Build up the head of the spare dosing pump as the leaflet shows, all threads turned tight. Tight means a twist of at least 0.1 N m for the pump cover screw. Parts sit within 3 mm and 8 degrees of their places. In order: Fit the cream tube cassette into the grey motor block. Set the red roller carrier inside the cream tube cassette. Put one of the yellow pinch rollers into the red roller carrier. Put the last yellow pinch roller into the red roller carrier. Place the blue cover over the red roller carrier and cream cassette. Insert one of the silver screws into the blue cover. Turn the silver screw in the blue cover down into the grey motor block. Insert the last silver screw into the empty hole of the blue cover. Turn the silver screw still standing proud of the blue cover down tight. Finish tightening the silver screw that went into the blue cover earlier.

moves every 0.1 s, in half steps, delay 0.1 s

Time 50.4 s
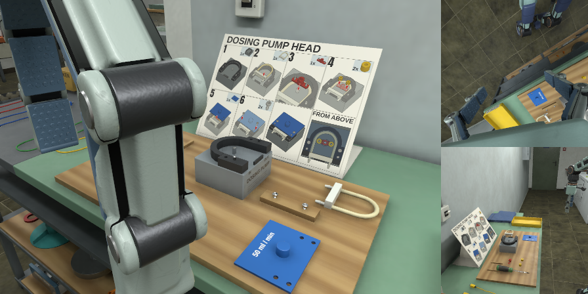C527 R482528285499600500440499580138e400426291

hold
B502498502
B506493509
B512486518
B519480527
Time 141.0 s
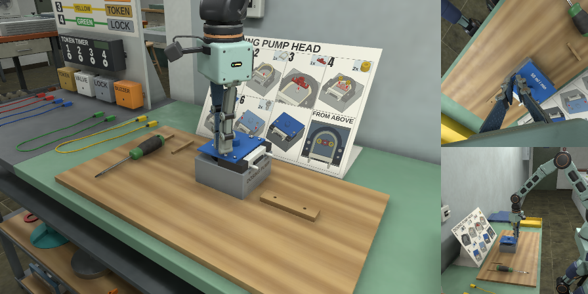C527 R500568385500600500457500590009e457440334

R499512502
hold
hold
R499504504500548500500
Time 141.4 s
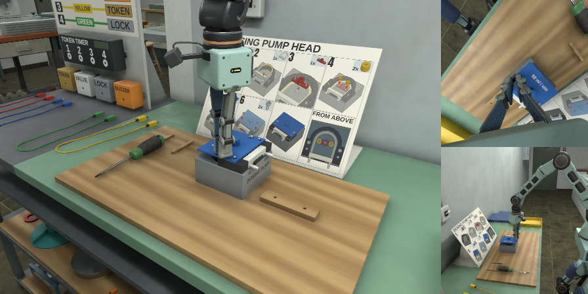C527 R500570385500600500457500590009e458441335

R499504507500596500500
R501504508502612501500
R502504507502614501500
R502504507500616500500
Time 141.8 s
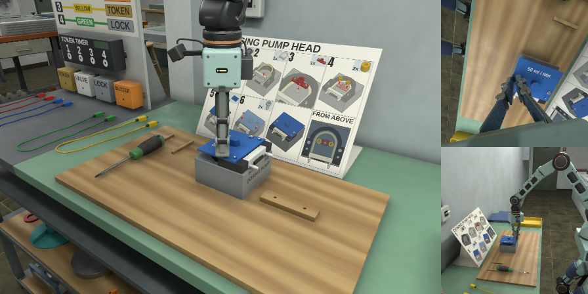C527 R499570386500600500512500599009e454441339

R503504505500616500500
R505504504500616500500
R506504502500616500500
R506504502500616500500
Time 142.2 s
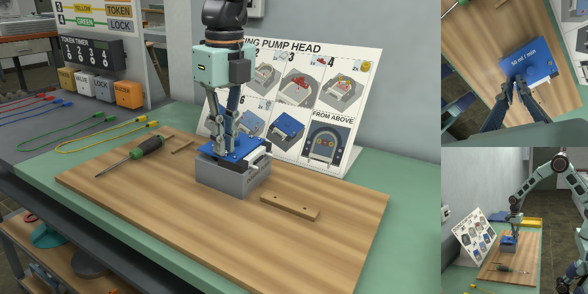C527 R500570387500600500584500555009e449442345

R504504501500602500510
R500504500500516500506
R494504500500430500500
R493504499500390500500e526490470
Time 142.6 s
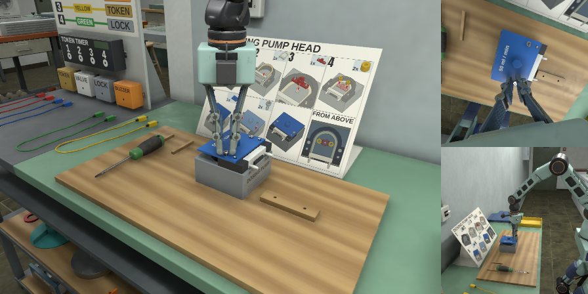C527 R501570388500600500600500503014e446444349

R493504499500380500500
R494504498500380500500
R494504495500382500500
R495504493500380500500
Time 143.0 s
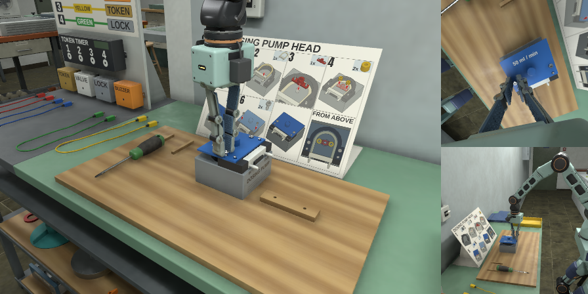C527 R500570387500600500564500577015e451442343

R498500493500382500500
R499498492500380500500
R502498494500398500485
R501500498500482500500
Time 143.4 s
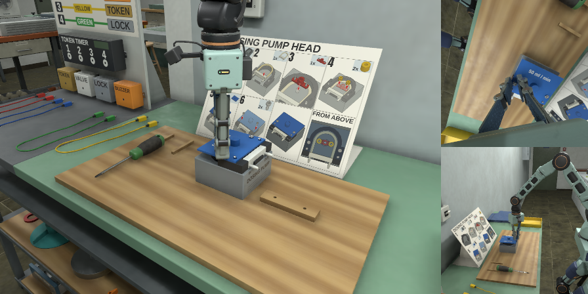C527 R499571385501600500479500598015e456440337

R499500504499572502500
R498500509500610503500
R501500508502618501500
R501500508501620498500
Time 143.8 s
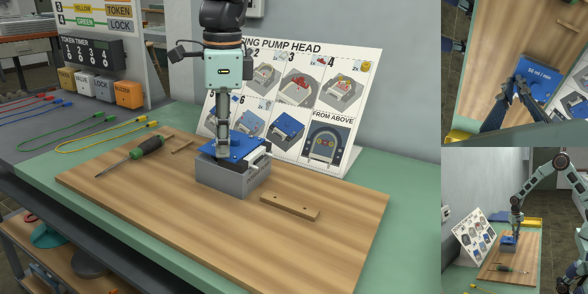C527 R499571386500600500507500600010e454441339

R503500508500620500500e479506524
R505500507500616500500
R506500505501618498500
R507500504501618498500
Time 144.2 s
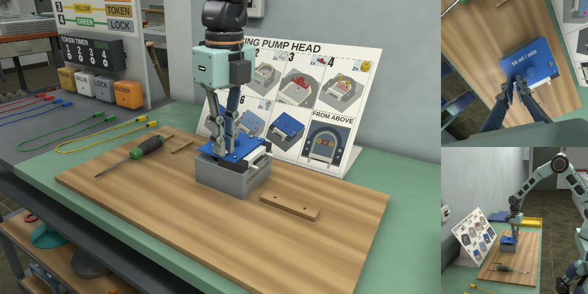C527 R500571387500600499583501556009e450442345

R506500502500602500510
R502500501500518500506
R496500502501430498500
R493500496501390498500
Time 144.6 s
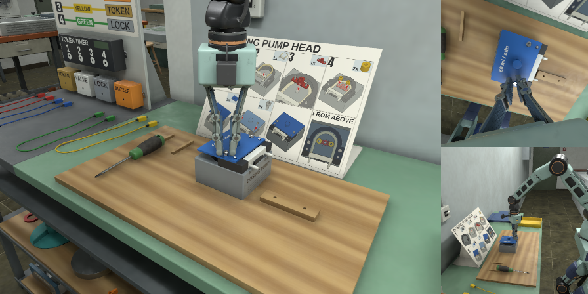C527 R501571388499600500600501502015e446444349

R493500496500382500500
R494500495498382499500
R495498493498382499500
R497498492500384500500
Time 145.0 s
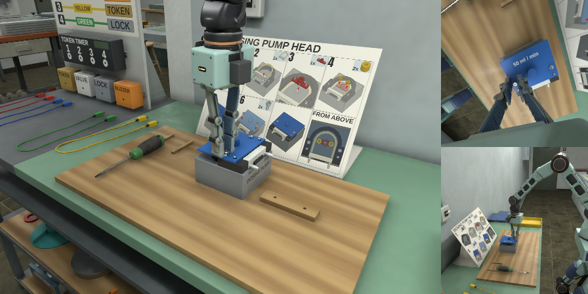C527 R500571387500600500563500578015e451442343

R499502492500382500500
R501502493500380500500e533498468
R501500496500396500485
R501498498500482500500
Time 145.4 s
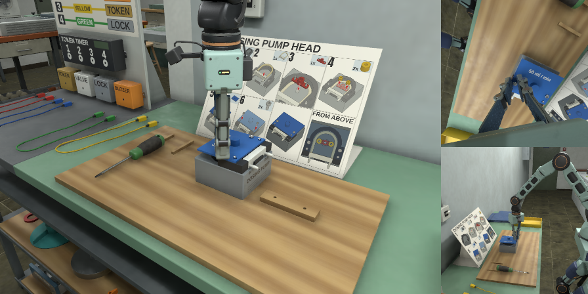C527 R499571386500600500479500598015e456441337

R499500504499570502500
R498500509500610500500
R501500508500618500500
R501500508502620501500
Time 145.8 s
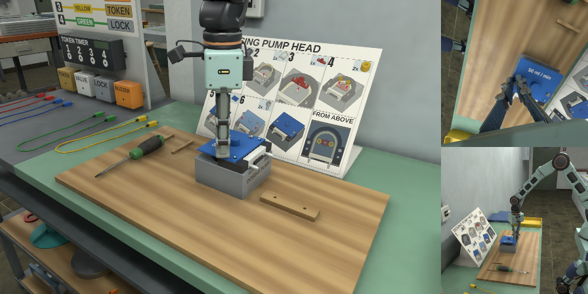C527 R499571386500600500507500600010e455441339

R503500508502620501500
R505500507501616498500
R506500505501618498500
R507500504500618500500
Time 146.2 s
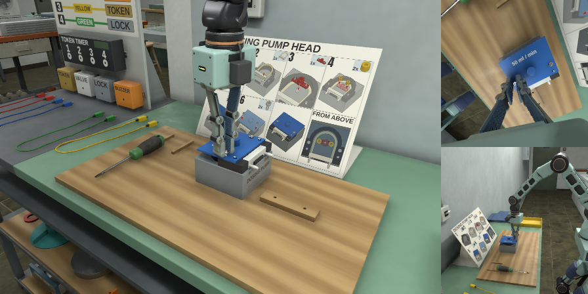C527 R500571387500600500583500556009e449442345

R506500502500602500510
R500500503501518498506
R496500502501430498500e517490478
R494498495498392499500
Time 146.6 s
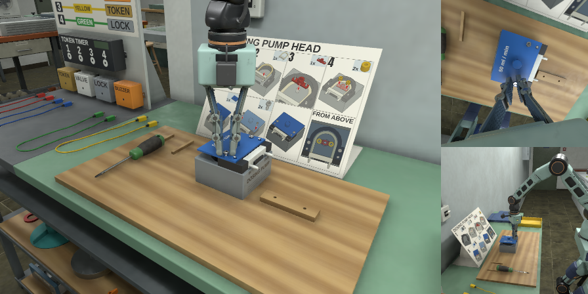C527 R501571388500600500600500502015e446444349

R494498495498384499500
R493500496500384500500
R497500495500384500500
R498502493500386500500
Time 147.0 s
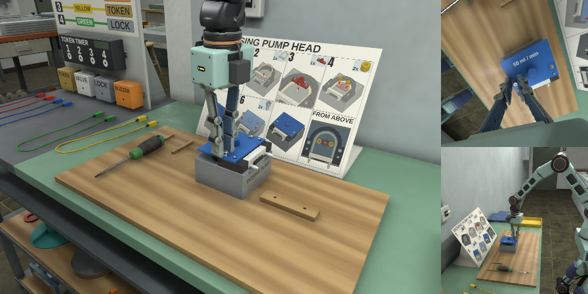C527 R499571387500600500564500577015e451442343

R497502492500384500500
R499502492498382499500
R501502493498390499500
R501502496499432502500
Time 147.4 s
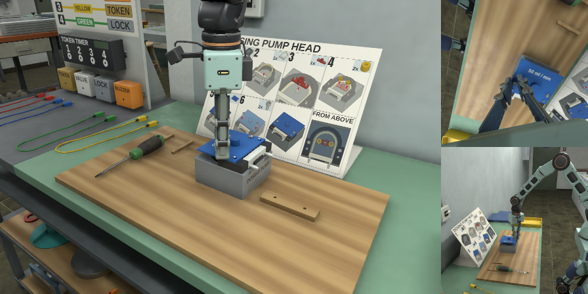C527 R499571386501600500483500598015e456441337

hold
R500502500500498500500
R500502500
hold
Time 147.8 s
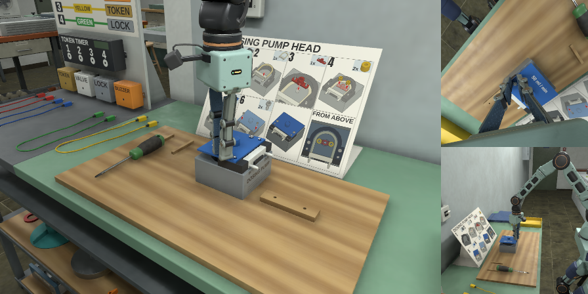C527 R499571385500600500454500589015e458441335

R500502500500508500485
R500502503500550500500
R499502507500594500500
R501502508500612500500
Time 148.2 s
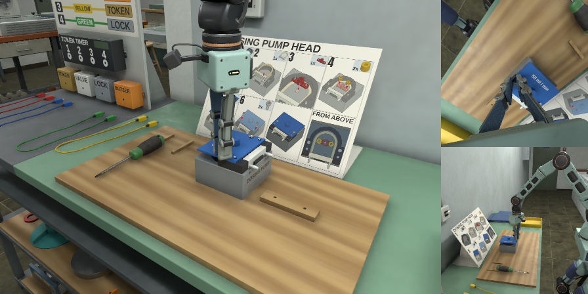C527 R499571385500600500469500595010e457441336

R501502508502616501500e482506524
R503502508502616501500
R505502507500614500500
R506502505500618500500
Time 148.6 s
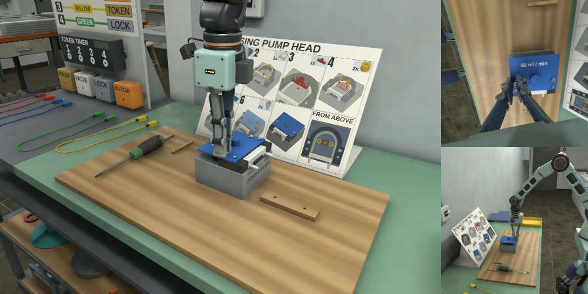C527 R499571387500600500551500586009e452442342

R507502504500616500500
R507502504501616498500
R507502501501600498510
R502500501500518500506
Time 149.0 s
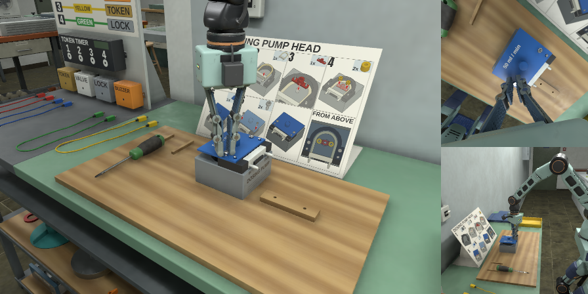C527 R501571388500600500599500515009e447444348

R494498500500430500500
R493498499501388498500
R493498496501380498500
R494500495498382499500
